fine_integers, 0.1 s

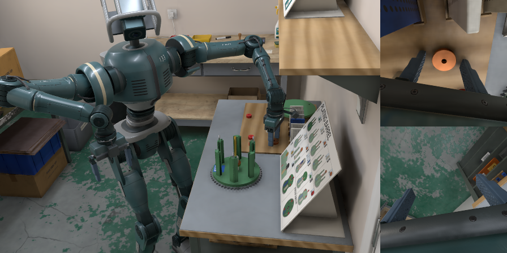R 314 -309 170, 0 0 -100, 0 100 0, 110. L 425 389 23, 0 0 -100, 34 -94 0, 63. Base. Camera 1310 -680 905, -71 50 -50, 62 78 -8
31395,-30947,17001,-4,-31414,0,11000,42480,38928,2325,30942,5390,11,6251,0,0,0

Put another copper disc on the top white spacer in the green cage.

31382,-30955,17023,-5,-31415,-2,11000,42501,38904,2029,30939,5379,51,6251,0,1,0
